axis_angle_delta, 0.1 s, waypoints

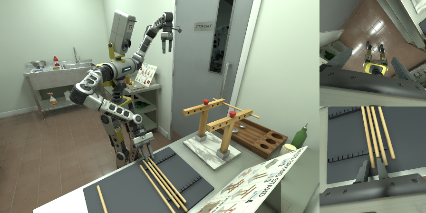R 506 -426 30, 55 -34 -77, -53 -85 0, 23. L 380 136 501, 0 0 -100, 0 -100 0, 110. Base. Camera 783 -926 602, -36 83 -44, 92 40 0

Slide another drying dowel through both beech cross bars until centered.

right position: 0.0 0.0 0.1; rotation: 0.74 0.67 -0.06 0.7; gripper: 0.0
left position: 0.0 0.0 0.0
base: 0.0 0.0 0.0
